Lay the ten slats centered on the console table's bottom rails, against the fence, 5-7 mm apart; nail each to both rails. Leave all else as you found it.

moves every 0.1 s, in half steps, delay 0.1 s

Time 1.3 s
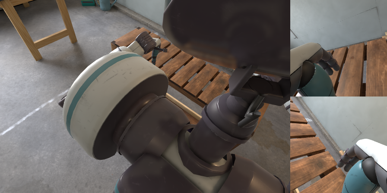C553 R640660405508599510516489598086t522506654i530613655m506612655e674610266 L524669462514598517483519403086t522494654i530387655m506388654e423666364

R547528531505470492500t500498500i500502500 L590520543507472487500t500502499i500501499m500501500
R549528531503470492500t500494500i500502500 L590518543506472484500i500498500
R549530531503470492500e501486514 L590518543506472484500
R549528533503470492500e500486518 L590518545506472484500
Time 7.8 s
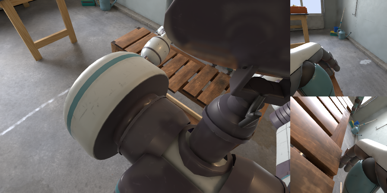C553 R640692465521594527430496571085t520506653i529610655m506611654e637618324 L547685537537582544567510426085t521495653i530389655m505389655e484660396

R457504451t506499500i503500500 L443498587e511444547
R477502470t506500500 L443498587
R493496491i503499500 L447500585
R505480507t506500501 L452502578
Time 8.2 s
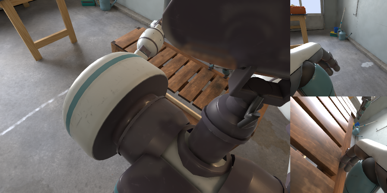C553 R631692455522594527430496571085t519505653i529611655m506611654e647617315 L533685557537582544567509426085t522495653i530389655m505389655e486648407

R509466513 L457500566
R511460511500500500500t500500501i499500500 L464502555
R506476505t497500500 L479524530
L491546507
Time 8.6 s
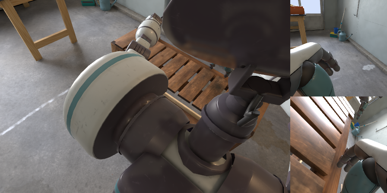C553 R632686457521594527429496571085t525505654i531610655m506611654e647615316 L524685572537582544567509426085t522495653i530389655m505389655e494630417

L489542489
L480518478
L467508465
L462500458t499500500
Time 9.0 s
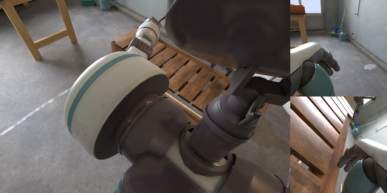C553 R633686457521594527429496571085t522505654i530610655m506611654e647615316 L522692572537582544567510426085t522495653i530389655m505389655e493632416

L457502451
L457502451t498500500
L469500465
L487496487
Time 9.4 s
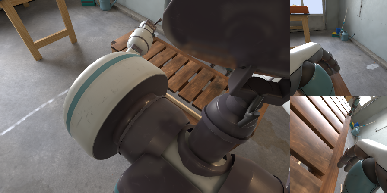C553 R633685457521594527429496571085t522505654i530610655m506611654e647614316 L513692561536582545567510427085t522495653i530389655m506389655e477648406

L504480504t498500500
L511460513
L511460511t501500500e503480514
R500500500 L506478505t501500500
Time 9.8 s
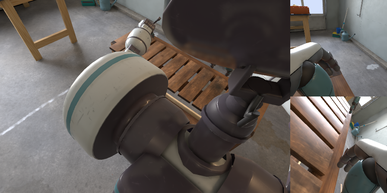C553 R633685457521594527429496571085t522505654i530610655m506611654e647614316 L512688561537582545567510427085t520495653i530389655m505389655e475648406

hold
hold
hold
hold
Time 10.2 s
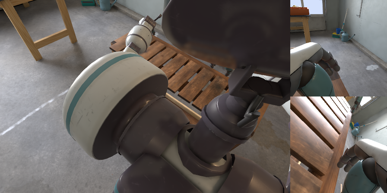C553 R632685457521594527429496571085t522505654i530610655m506611654e647614316 L513685561537582544567510427085t521495653i530389655m505389655e475647407

hold
R500498498 L500496498
hold
hold
hold
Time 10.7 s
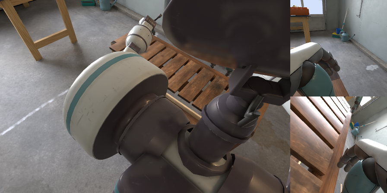C553 R633685457521594527429496571085t522505654i530610655m506611654e647614316 L513684561537582544567510427085t521495653i530389655m505389655e475647407

R498468500501492492500i500498500m500499500 L502460500502518518500t500498500m500501500
R498436498503484486500t500503500i500495500m500495500 L504420500504536537500t500495500i500504500m500505500
R500416496504482482500t500507500i500492500m500492500e523448494 L504400496506544543500t500492500i500507500m500508500
R501426490504482482500t500510500i500490500m500490500e523450494 L512410485506546543500t500490500i500510500m500510500
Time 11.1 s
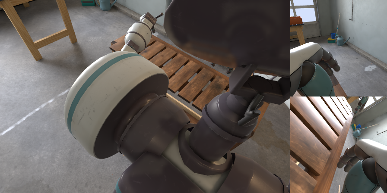C553 R633681457524593528427498568084t522505654i530609655m506610655e649611315 L513679562533584542559517421084t521494653i530389655m505390655e471645408

R510428483504482482500t500510500i500489500m500489500e528454485 L523418474506544543500t500489500i500511500m500511500
R517436474502482482500t500510500i500489500m500489500e531462473 L534428463508544545500t500489500i500511500m500511500
R526440464504482482500t500509500i500489500m500489500e538460466 L543436454508544545500t500491500i500511500m500511500
R528444459504482482500t499509500i500495500m500495500 L546440446508544545500t500491500i500507500m500505500
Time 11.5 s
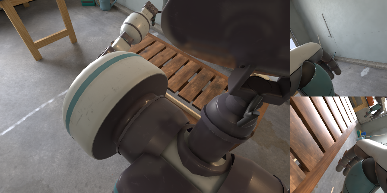C553 R635662454533587536418508556058t522517654i530595655m506596655e655601312 L517659556514591539517536408056t521480653i530404655m505404655e459638410

R533448453504484480500t499509500i500495500m500495500 L546446440508542545500t500493500i500506500m500505500
R533452449502484480500t500501500m500498500 L546452440510542545500t500498500i500504500m500504500
R535456447502484480500t501510498i500490499m500493499 L548458441510542545500t500501500i500502500m500501500e459462506
R535460447502484480500t500502500i500499500m500498500 L548460439510540545500t500494499i500506499m500503499e463460508
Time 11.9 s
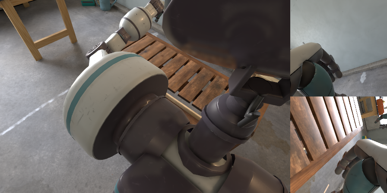C553 R642650444541580544413519546041t521527654i530587655m506588655e664593301 L526647544495590544475541412039t521472653i530412655m506412655e450633411

R537462447502484478500t500507498i500497499m500498499 L548460439512540545500t500499500i500501500m500501500
R536464445502486478500t500499500i500504500m500501500e530468445 L549462437512540545500t500498500i500502500
R536460445502486478500e528464444 L546460438513538546500t500501500i500498500
R538460446502486478500e526468444 L544460440513538546500
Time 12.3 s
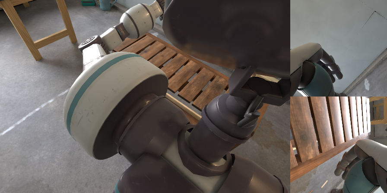C553 R650642432548572551413533536031t522533652i530584654m506585654e671587289 L536638532480581556439534429035t521470653i530415655m506414654e443625412

R538464446502486478500e524472444 L544464438513538548500
R537462447502486476500 L544462440515538548500
R537460447500488476500 L542464440515538546500
R535462447500488476500 L540466442515538546500
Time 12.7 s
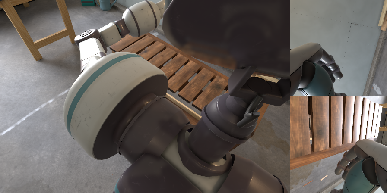C553 R658633421554561558416547528035t522531653i530586654m506586654e676580277 L545629519471564571413514453036t521470653i530414654m506414655e441618414

R535462447501488474500 L540464442517538546500
R538462446501490474500e512470445 L540466442517536546500
R538462446501490474500e510466445 L538466444517536546500
R537460447499490474500 L536464445519536546500
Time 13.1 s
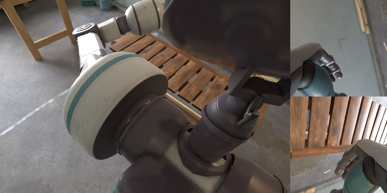C553 R666624409559550564425562521035t522531653i530586654m506586654e680575264 L554621507474544586403486479036t521470653i530414654m506414655e440612416

R536466445499490474500 L536468445519536546500
R537462447499490472500 L536466445520536544500
R537464447499492472500 L536466445520536544500
R537462447497492472500 L533466447520536544500
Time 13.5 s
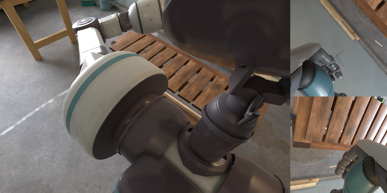C553 R675615398563537568438577515035t522531653i530586654m506586654e681570251 L563613496489523597411454500036t521470653i530414654m506414655e441607418

R538462446497494472500 L533466449520536544500
R537462447497494472500e499480446 L533466449522536542500
R537462447495494471500e497476447 L533466449522536542500
R537462447495494471500 L533466451522538542500
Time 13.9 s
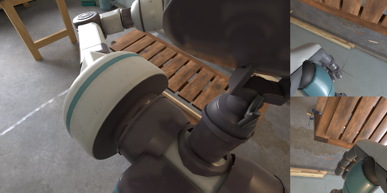C553 R683606386565524572455589511035t522531653i530586654m506586654e682566239 L571605484511506599433427512036t521470653i530414654m506414655e442602420

R539460448495496471500 L533464453522538542500
R538464446495496471500 L531466453522538542500
R537460447495496469500 L531462453524538543500
R537464447493498469500 L531462453524538543500
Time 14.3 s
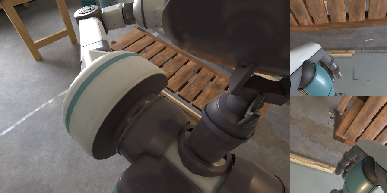C553 R690599376566514574473596506035t522531653i530586654m506586654e681563227 L578598475535499594460409514036t521470653i530414654m506414655e445596421

R537462447493498469500 L533462453522538540500
R537464451493498473500 L530464459520536538500
R523480470496500483500 L519478476514524523500
R507492491 L507492493
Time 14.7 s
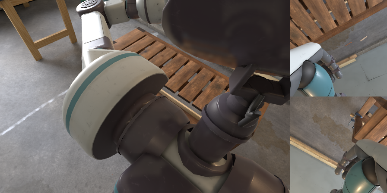C553 R700589363566502575497600501035t522531653i530586654m506586654e679563216 L587589462563499577497400502036t521470653i530414654m506414655e449590424

hold
hold
R500500500500500500500
hold
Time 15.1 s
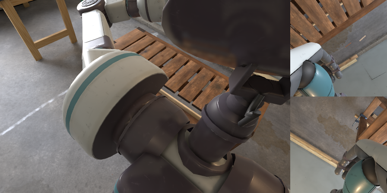C553 R700588362566500575500600500035t522531653i530586654m506586654e679563215 L588588462566500575500400500036t521470653i530414654m506414655e449589424

hold
L500500498
hold
hold
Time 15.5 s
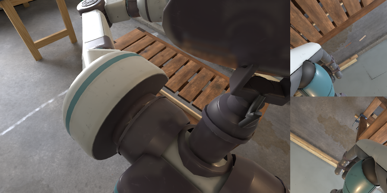C553 R700588362566500575500600500035t522531653i530586654m506586654e679563215 L588588461566500575500400500036t521470653i530414654m506414655e449589424

hold
hold
B499501500
B496503500
B493507500
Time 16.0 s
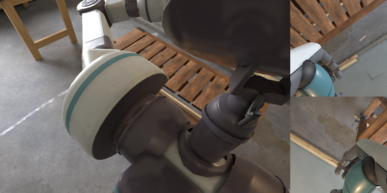C553 R700588362566500575500600500035t522531653i530586654m506586654e679563215 L588588461566500575500400500036t521470653i530414654m506414655e449589424

B489510500
B485514500
B480518500
L496498500 B477521500
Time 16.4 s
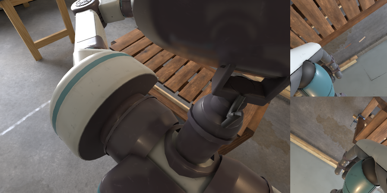C553 R693588361566500575500600500035t522531653i530586654m506586654e673563214 L581588460566500575500400500036t521470653i530414654m506414655e443589423

R496498500 B474523500
B471526500
B468529500
B466531500
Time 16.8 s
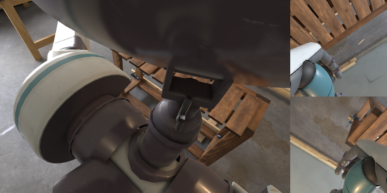C553 R677588359566500575500600500035t522531653i530586654m506586654e658563213 L565588459566500575500400500036t521470653i530414654m506414655e428589421

B464533500
B462535500
B460537501
B458538501
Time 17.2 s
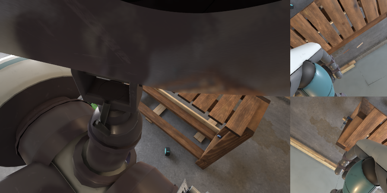C553 R656588357566500575500600500035t522531653i530586654m506586654e637563211 L543588456566500575500400500036t521470653i530414654m506414655e407589419

B458538500
B458538500
B457539500
B457539500
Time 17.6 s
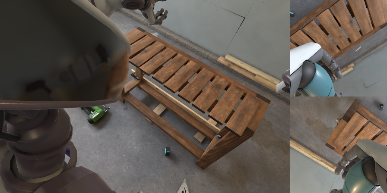C553 R630588355566500575500600500035t522531653i530586654m506586654e612563208 L518588454566500575500400500036t521470653i530414654m506414655e382589416

B458538500
B459537500
B460536500
B462535500
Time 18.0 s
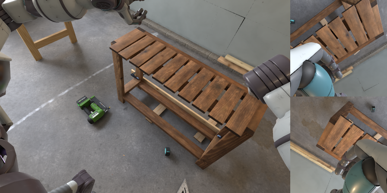C553 R606588352566500575500600500035t522531653i530586654m506586654e588563205 L493588451566500575500400500036t521470653i530414654m506414655e357589414

B464533500
B466531500
B469528500
B472526500
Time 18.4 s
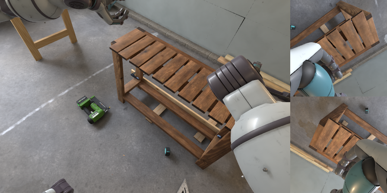C553 R587588350566500575500600500035t522531653i530586654m506586654e566563203 L475588449566500575500400500036t521470653i530414654m506414655e336589411

B475523500
B478520500
B482516501
B486513501
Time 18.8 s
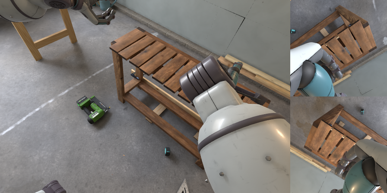C553 R571588348566500575500600500035t522531653i530586654m506586654e551563201 L458588447566500575500400500036t521470653i530414654m506414655e321589410

B490510500
B493506499
hold
hold
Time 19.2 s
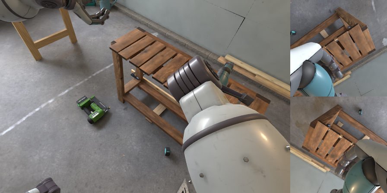C553 R565588348566500575500600500035t522531653i530586654m506586654e545563201 L453588447566500575500400500036t521470653i530414654m506414655e314589409

hold
hold
hold
hold
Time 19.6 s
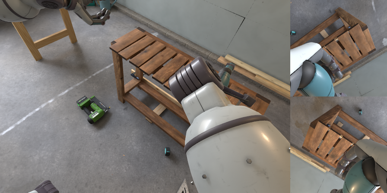C553 R566588348566500575500600500035t522531653i530586654m506586654e545563201 L454588447566500575500400500036t521470653i530414654m506414655e314589409

hold
hold
hold
hold
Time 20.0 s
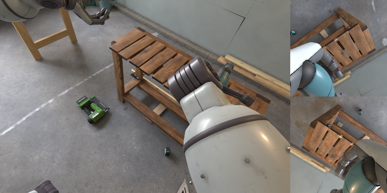C553 R566588348566500575500600500035t522531653i530586654m506586654e545563201 L453588447566500575500400500036t521470653i530414654m506414655e314589409

hold
R500504500 L500504500
R500512500e504524502 L500512500e502518502
R500522500e506542503 L500522500e504532502
R502530500e506552503 L502528500e506540503
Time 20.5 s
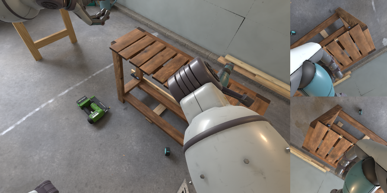C553 R566589348566500575500600500035t522530653i530586654m506586654e545565201 L453589447566500575500400500036t521470653i530414654m506414655e314591409

R502526502500500500500e506550503 L502526502500500500500e506540505
R500540500e508558505 L500538500e506548505
R498542500e508564503 L500540500e504552504
R498542502e506562503 L500542500e504552504
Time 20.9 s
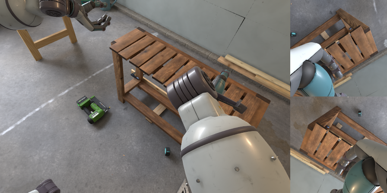C553 R566596348566501575499600499035t522530653i530586654m506586654e546577202 L453596447566501575500400501036t521470653i530414654m506414655e315600410

R500552500e506566503 L500550500e502558504
R502550500e506568503 L500552500e502558502
R500544500e504560502 L500544500e502552502
R500538500e504552502 L500536500e504546502
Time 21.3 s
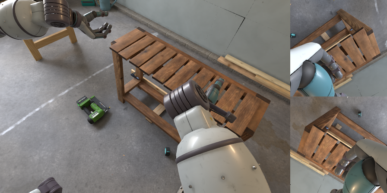C553 R566606348566501575499600499035t522530653i530586654m506586654e548591202 L453606447566501575500400501036t521470653i530414654m506414655e316612411

R500534500e504546502 L500534500e504542504
R500540500e504552502 L500540500e502546504
R500542500e504554502 L500542500e502548502
R500540502e504550502 L500540502e502544502
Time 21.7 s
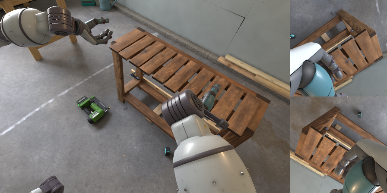C553 R566616348566501575499600499035t522530653i530586654m506586654e548602203 L453616447566501575500400501036t521470653i530414654m506414655e316622411

R500540502e504548502 L500540502e502544502
R500540500e504548502 L500540500e502544502
R500538498e504546500 L500540500e502542502
R500538500e504546502 L500538500e502542504
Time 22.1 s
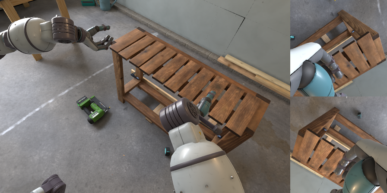C553 R566625348566501575499600499035t522531653i530586654m506586654e549613203 L453625447566501575500400501036t521470653i530414654m506414655e317632412

R500542500e504552502 L500542500e504546504
R500546500e504556502 L502546500e504550504
R500548500e504556502 L502548500e502550504
R502544502e504552502 L500544500e502548504
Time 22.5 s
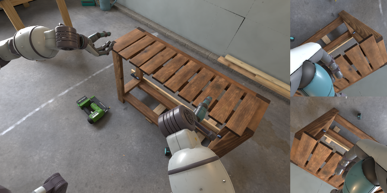C553 R566634348566501575499600499035t522531653i530586654m506586654e550624204 L453634447566501575500400501036t521470653i530414654m506414655e317642413

R502540500e504550504 L500540500e504546504
R500538500e504550502 L500540500e504546504
R500540500e506548503 L500540500e504544504
R500544500e506550503 L500542500e502546504
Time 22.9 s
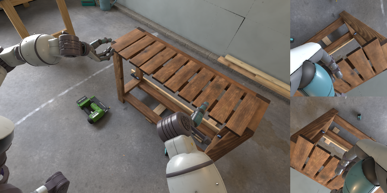C553 R566642348566501575499600499035t522530653i530586654m506586654e551635204 L454642447566501575500400501036t521470653i530414654m506414655e318652413

R500544500e506552505 L500542500e503546506
R500544502e506554505 L500544502e503548506
R500542502e506554505 L500542502e503550506
R500544500e506554505 L500544500e503548506
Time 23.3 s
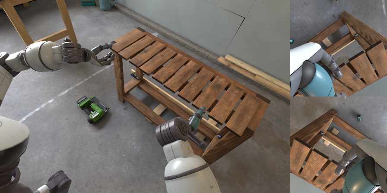C553 R566652348566501575499600500035t522530653i530586654m506586654e552646205 L453652447566501575500400501036t521470653i530414654m506414655e318662415

R502544500e506554505 L500544500e503548506
R500540500e508552505 L500540500e505548509
R500540502e508554505 L500542500e505550509
R500542502e507556507 L500544500e505552509
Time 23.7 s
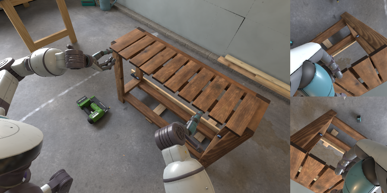C553 R566662348566501575499600499035t522531653i530586654m506586654e553658206 L454662447566501575500400501036t521470653i530414654m506414655e319673416

R500544500e508556505 L502542502e505550509
R500542500e508556505 L502540500e505550509
R500542500e508556505 L500540500e505550509
R500540500e508556505 L498542500e503550508
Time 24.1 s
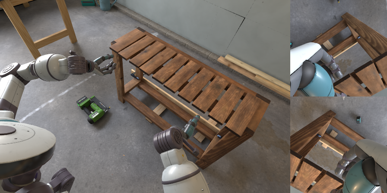C553 R566671348566501575499600499035t522531653i530586654m506586654e555670207 L454671447566501575500400501036t521470653i530414654m506414655e320684418

R500540500e508556505 L498542500e503550508
R500540500e507556507 L500540500e505550509
R500538500e507556507 L502538500e505548509
R500536500e505552507 L500536500e505544509
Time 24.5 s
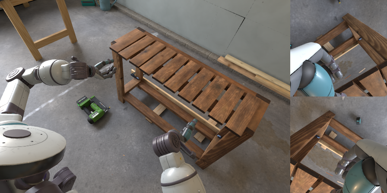C553 R566680348566501575499600499035t522530653i530586654m506586654e557682208 L453680447566501575500400501036t521470653i530414654m506414655e321695420

R500530498e505548507 L498530500e505542509
R498524498e505544507 L498524498e505536509
R498518500e504534504 L500516498e506526505
R500510500e502522504 L500510500e502516502
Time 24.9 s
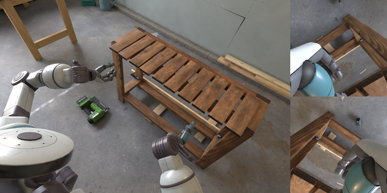C553 R566687348566501575499600499035t522531653i530586654m506586654e558693210 L453687447566501575500400501036t521470653i530414654m506414655e322704422

Re500514502 Le502508502
hold
hold
hold
